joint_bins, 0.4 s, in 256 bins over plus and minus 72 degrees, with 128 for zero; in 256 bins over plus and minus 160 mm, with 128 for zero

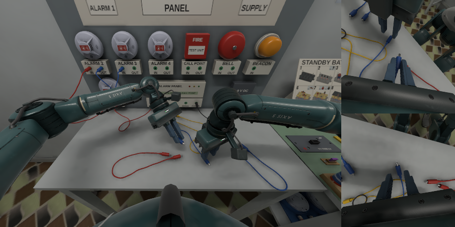R joints 85 43 -84 128 -91 94 -122, 336 -130 48, -1 0 -100, -45 90 1, 28. L joints 80 24 -81 88 -57 80 -74, 383 -28 75, -51 -50 -71, -70 71 0, 12. Torso joints 257. Base. Head 0 40. Camera 114 0 415, 77 0 -64, 0 -100 0

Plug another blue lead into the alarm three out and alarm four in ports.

122 127 124 126 123 126 146 34 128 128 128 128 128 128 128 1 128 128 128 128 128 128
